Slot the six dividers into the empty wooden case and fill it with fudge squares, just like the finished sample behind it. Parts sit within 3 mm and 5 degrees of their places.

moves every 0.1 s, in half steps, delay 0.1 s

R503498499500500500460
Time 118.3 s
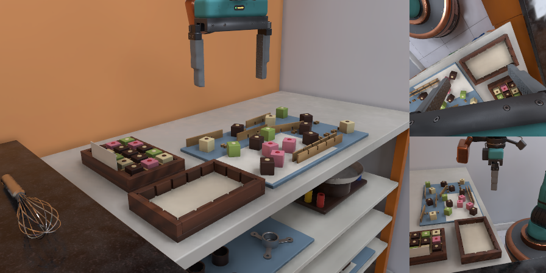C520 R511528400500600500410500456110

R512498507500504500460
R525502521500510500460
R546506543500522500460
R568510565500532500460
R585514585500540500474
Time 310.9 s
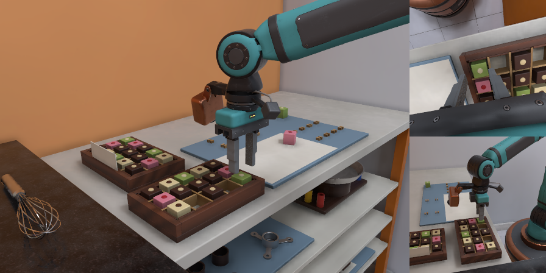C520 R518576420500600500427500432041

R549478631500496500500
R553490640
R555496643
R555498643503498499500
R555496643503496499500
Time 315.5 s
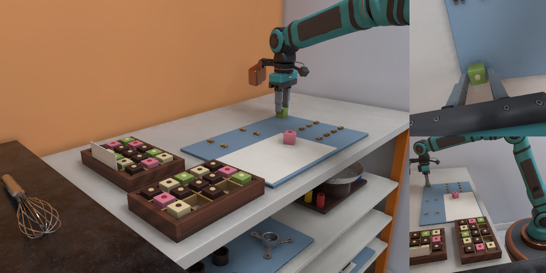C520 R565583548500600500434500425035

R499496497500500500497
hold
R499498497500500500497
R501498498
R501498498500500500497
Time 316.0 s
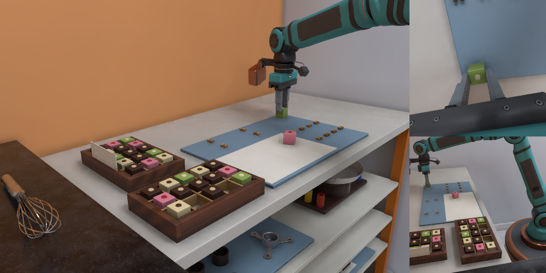C520 R565583548500600500434500425030

hold
R501494498
R501486498
R501468498
R501442498
R495424488500496500500
R486420469500490500500
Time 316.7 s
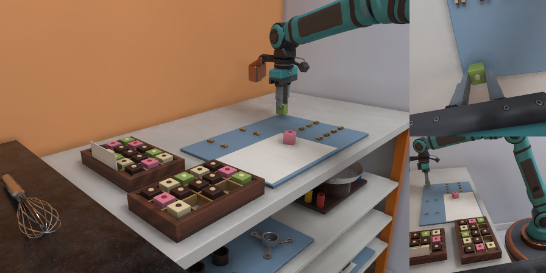C520 R565578548500600500434500425029

R474432438500482500500
R460450407500474500500
R448470384500468500500
R441484371500464500500
R440492365500462500500
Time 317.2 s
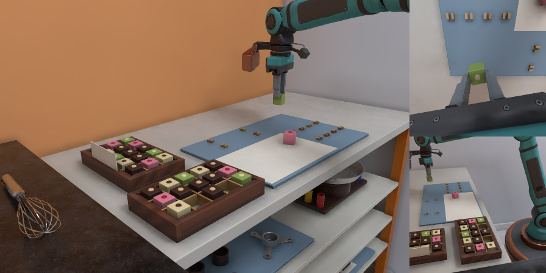C520 R559568533500600500445500416029

R442496366500462500500
R442496366499464502500
R442498366499464502500
R440498365499464502500
R441498363500464500500
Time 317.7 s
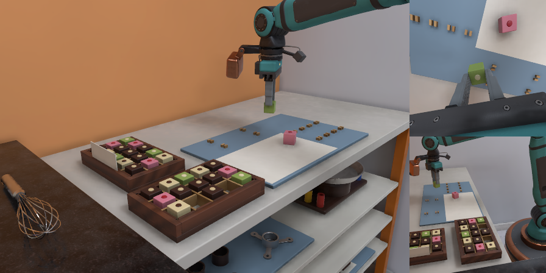C520 R546567508500600500468500405029

R440498365500464500500
R442496366499464502500
R442496366499462502500
R443496364497462501500
R441496363497464501500
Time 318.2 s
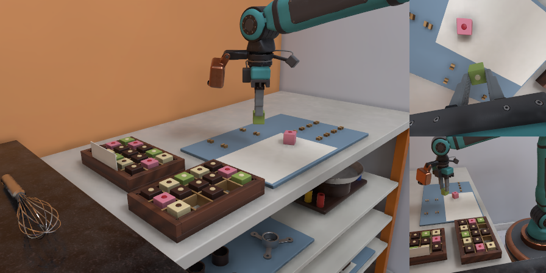C520 R534567482500600501493501400029

R440498365497464501500
R442498366499464502500
R442498366500464500500
R442496366500464500500
R442496366500464500500
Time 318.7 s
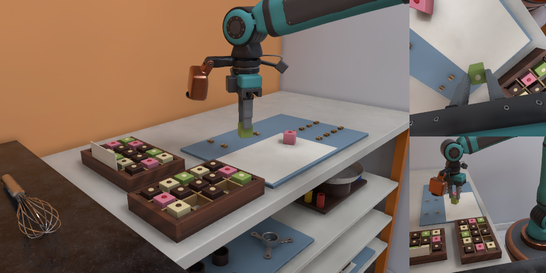C520 R522567456500600501518501402029

R442496366499462502500
R442496366499462502500
R440498365497462501500
R440498365497464501500
R440498365497464501500
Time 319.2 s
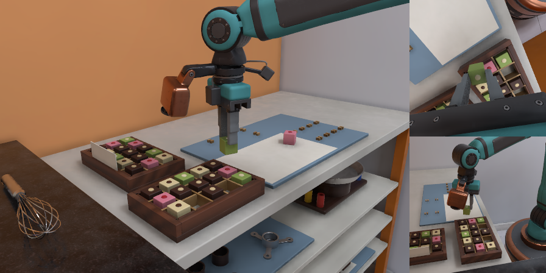C520 R510567430500600501542501409029

R442496366499464502500
R442500366499464502500
R443508372499464502500
R451518390500470500500
R462530418498480499500
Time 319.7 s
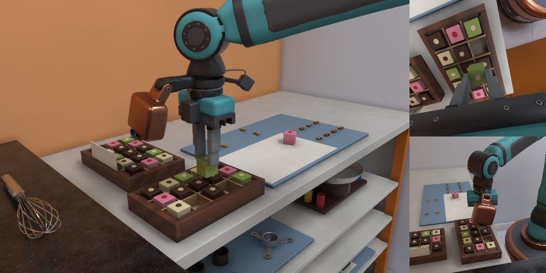C520 R498568404500600501563501422029

R477528447
R488520472497496501500
hold
hold
hold
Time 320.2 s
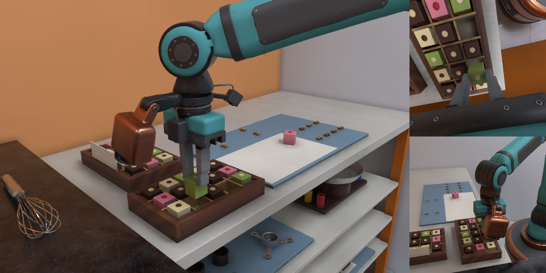C520 R494573396500600500568500427029

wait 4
R504496500
hold
hold
R503518499
R502538501
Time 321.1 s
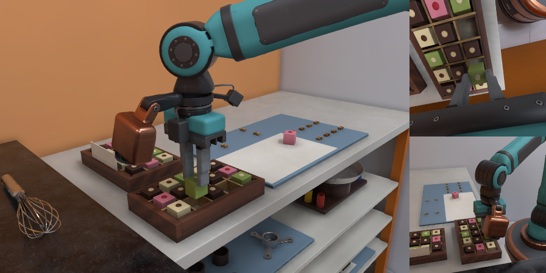C520 R494573396500600500568500427029

R502554501
R503554499
R503538499
hold
hold
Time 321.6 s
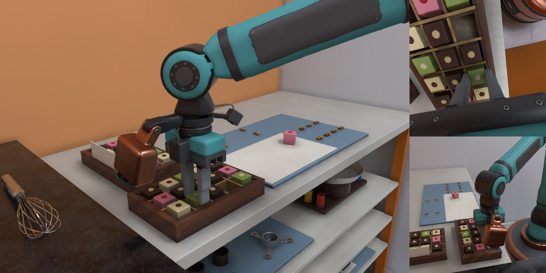C520 R494582396500600500568500427029

hold
R503498499502500501505
hold
hold
hold
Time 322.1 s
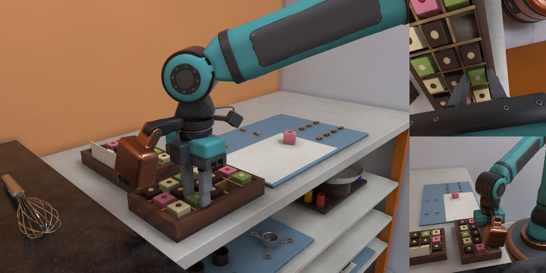C520 R494583396500600500568500427034

R503494499
R503480499
R503464502
R513446517500496500500
R527440537500494500500
R549448566500490500500
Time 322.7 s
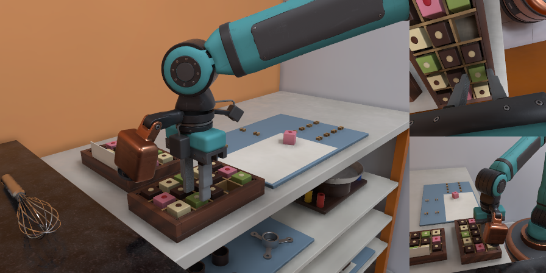C520 R494579396500600500568500427034

R568462591500486500500
R579476607500484500500
R584488614500484500500
R585496617500484500500
R585498619500484500500
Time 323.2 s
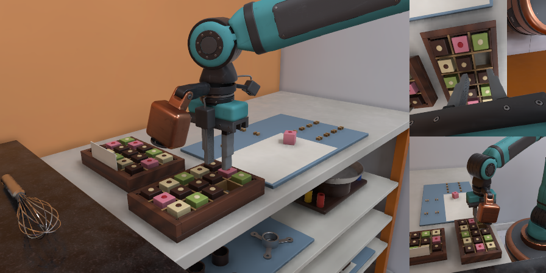C520 R506572413500600500574500433034

R587498621501484498500
R587498621503484499500
R588498619503484499500
R586498618503484499500
R586498618501484498500
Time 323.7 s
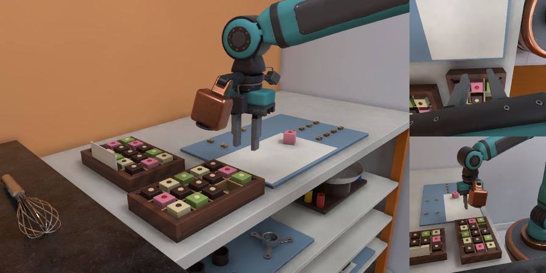C520 R523572436499600500581500442034

R585498619501484498500
R587498621501484498500
R587498621502484501500
R587500621502482501500
R585500619503484499500
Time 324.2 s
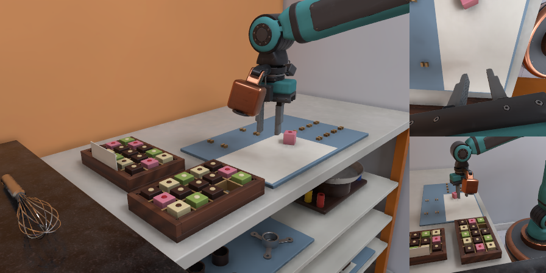C520 R539572459500600499587500451034

R583508616501484498500
R578516608501486498500
R562530585501488498500
R544536560
R525530533
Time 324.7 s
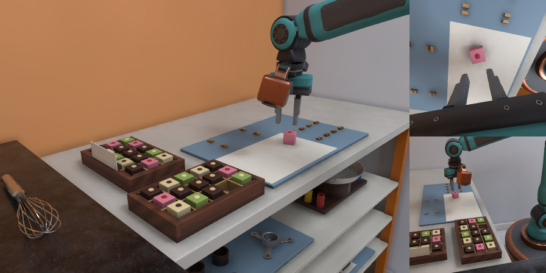C520 R555574480499600499592500460034

hold
hold
hold
hold
R501498498
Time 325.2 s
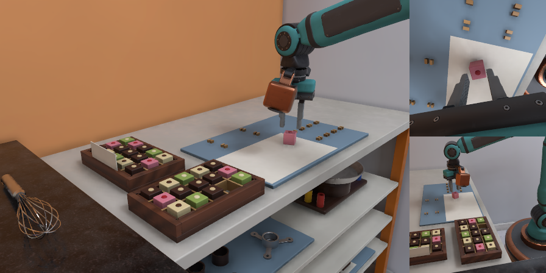C520 R558578485500600500592500462034

hold
hold
R501498498
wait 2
R501508498500500500507
R502520497
R502528497
R502528497
R501520498
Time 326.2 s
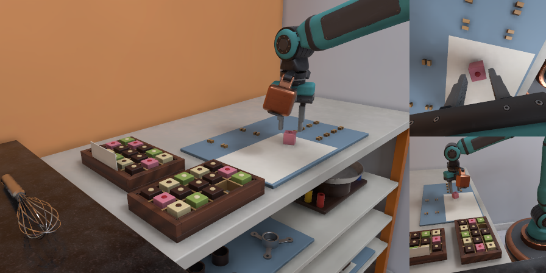C520 R558580484500600500592500462041

hold
hold
hold
hold
R501496498500502500497
R501496498500502500496
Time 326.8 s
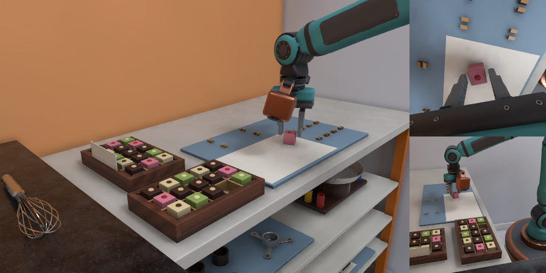C520 R558583484500600500592500462041

R501498498500500500497
hold
R501498498500500500497
hold
R501496498502500501497
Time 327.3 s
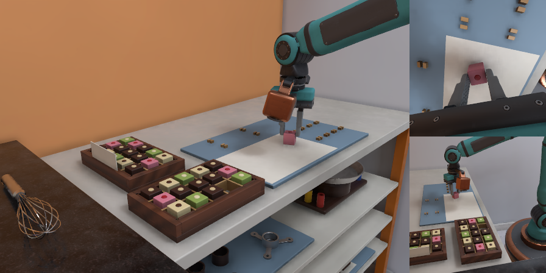C520 R558583484500600500592500461032

hold
hold
R503490499500500500497
R502480501
R502454501
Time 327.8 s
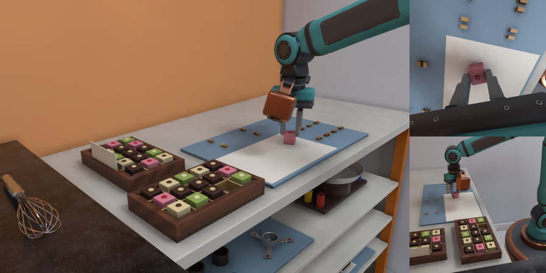C520 R558583484500600500592500461029

R500432496
R489422480500504500500
R474426457500508500500
R455444427500514500500
R439462402500516500500
